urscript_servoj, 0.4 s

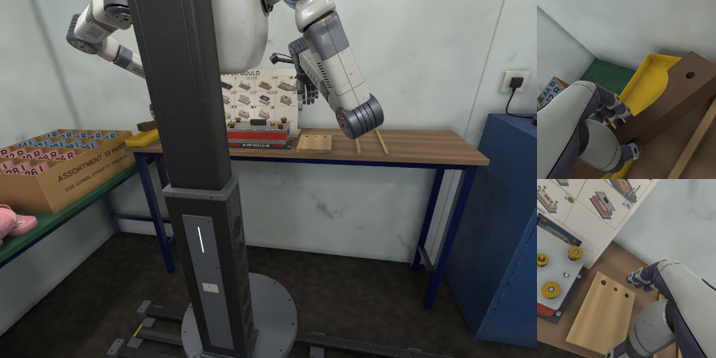R joints -4 28 -18 140 6 -94 37, 394 -203 1005, 0 0 -100, 100 -8 0, 96, tips 15 -12 123, 21 104 125, 4 106 125, -12 107 122, -28 104 102. L joints 67 64 -106 94 30 -71 120, 515 483 907, 4 9 -99, -47 -87 -10, 22, tips 15 -29 124, 22 -65 126, 4 -66 125, -13 -66 122, -28 -62 110. Torso joints 845. Base. Camera -680 -310 1234, 87 21 -45, 21 -98 -5
servoj([-0.0698, 0.4970, -0.3190, 2.4468, 0.0966, -1.6401, 0.6397]) # right
rq_move(0) # right
set_thumb([0.015, -0.012, 0.123]) # right
set_index([0.021, 0.104, 0.125]) # right
set_middle([0.004, 0.106, 0.125]) # right
set_ring([-0.012, 0.107, 0.122]) # right
set_little([-0.028, 0.104, 0.102]) # right
servoj([1.1760, 1.1102, -1.8418, 1.6470, 0.5164, -1.2381, 2.0887]) # left
rq_move(197) # left
set_thumb([0.015, -0.029, 0.124]) # left
set_index([0.022, -0.065, 0.126]) # left
set_middle([0.004, -0.066, 0.125]) # left
set_ring([-0.013, -0.066, 0.122]) # left
set_little([-0.028, -0.062, 0.110]) # left
set_torso([0.845])
set_base([0.000, 0.000, 0.0000])

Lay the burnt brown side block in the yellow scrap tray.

servoj([-0.0742, 0.4993, -0.3154, 2.4488, 0.0986, -1.6366, 0.6399]) # right
set_thumb([0.015, -0.011, 0.123]) # right
set_index([0.021, 0.105, 0.124]) # right
set_ring([-0.012, 0.106, 0.122]) # right
set_little([-0.028, 0.105, 0.102]) # right
servoj([1.1532, 1.0936, -1.7776, 1.4907, 0.6500, -1.3165, 2.1544]) # left
rq_move(237) # left
set_thumb([0.015, -0.059, 0.112]) # left
set_index([0.021, -0.047, 0.120]) # left
set_middle([0.004, -0.058, 0.122]) # left
set_ring([-0.012, -0.061, 0.121]) # left
set_base([0.000, 0.000, -0.0002])
